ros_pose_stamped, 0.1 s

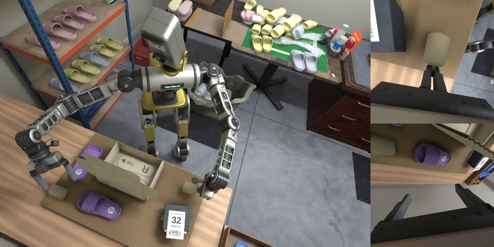R 468 -522 1038, 57 26 -78, -5 96 28, 110. L 569 71 876, -12 -20 -97, -86 52 -1, 7. Base. Camera 829 -189 1912, -53 22 -82, 22 97 11
right_pose: {position: {x: 0.4676, y: -0.5222, z: 1.0379}, orientation: {x: 0.018, y: 0.944, z: 0.141, w: 0.297}}
right_gripper: {position: 0.1100}
left_pose: {position: {x: 0.5693, y: 0.0706, z: 0.8764}, orientation: {x: 0.488, y: -0.865, z: 0.061, w: 0.102}}
left_gripper: {position: 0.0068}
base: {forward: 0.0000, left: 0.0000, turn_left: 0.000}

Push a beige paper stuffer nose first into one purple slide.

right_pose: {position: {x: 0.4707, y: -0.5223, z: 1.0230}, orientation: {x: 0.129, y: 0.937, z: 0.187, w: 0.266}}
left_pose: {position: {x: 0.5707, y: 0.0707, z: 0.8784}, orientation: {x: 0.495, y: -0.861, z: 0.062, w: 0.101}}
left_gripper: {position: 0.0000}
